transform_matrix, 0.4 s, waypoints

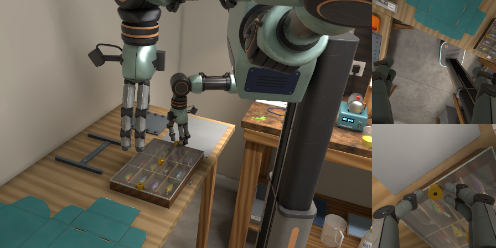R 259 -306 56, 0 0 -100, -62 79 0, 33, tips 0 -25 145, 12 25 147, -12 24 146. L 314 327 461, 0 0 -100, 0 -100 0, 126, tips 0 75 145, 12 -74 147, -12 -74 147. Base. Camera 230 903 763, 0 -89 -46, -100 -3 7
right matrix: -0.787 -0.617 -0.004 0.259 -0.617 0.787 0.000 -0.306 0.003 0.002 -1.000 0.056; gripper: 0.033; thumb: 0.000 -0.025 0.145; index: 0.012 0.025 0.147; middle: -0.012 0.024 0.146
left matrix: 1.000 0.000 -0.002 0.314 0.000 -1.000 0.000 0.327 -0.002 0.000 -1.000 0.461; gripper: 0.126; thumb: 0.000 0.075 0.145; index: 0.012 -0.074 0.147; middle: -0.012 -0.074 0.147
base: 0.000 0.000 0.000

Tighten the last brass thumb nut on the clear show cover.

right matrix: -0.103 -0.995 -0.004 0.261 -0.995 0.103 -0.004 -0.304 0.004 0.004 -1.000 0.056; gripper: 0.027; thumb: 0.000 -0.020 0.145; index: 0.012 0.020 0.147; middle: -0.012 0.020 0.146
left matrix: 1.000 0.000 -0.001 0.314 0.000 -1.000 0.000 0.327 -0.001 0.000 -1.000 0.460
